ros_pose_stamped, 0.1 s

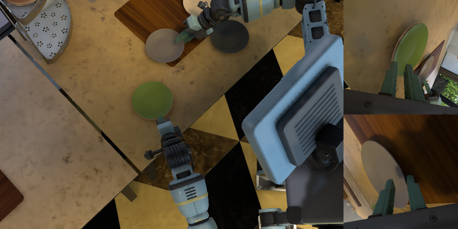R 517 -538 790, 68 21 -70, -67 -20 -71, 22. L 584 -185 827, 27 -73 -63, 25 -58 78, 13. Camera 518 232 2097, 2 -33 -94, -100 -1 -2
right_pose: {position: {x: 0.5172, y: -0.5384, z: 0.7899}, orientation: {x: -0.739, y: 0.552, z: -0.227, w: 0.312}}
right_gripper: {position: 0.0219}
left_pose: {position: {x: 0.5844, y: -0.1854, z: 0.8275}, orientation: {x: 0.885, y: 0.174, z: 0.067, w: 0.427}}
left_gripper: {position: 0.0128}

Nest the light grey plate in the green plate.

right_pose: {position: {x: 0.5173, y: -0.5383, z: 0.7902}, orientation: {x: -0.741, y: 0.552, z: -0.226, w: 0.308}}
right_gripper: {position: 0.0000}
left_pose: {position: {x: 0.5845, y: -0.1855, z: 0.8272}, orientation: {x: 0.885, y: 0.174, z: 0.067, w: 0.427}}
left_gripper: {position: 0.0448}
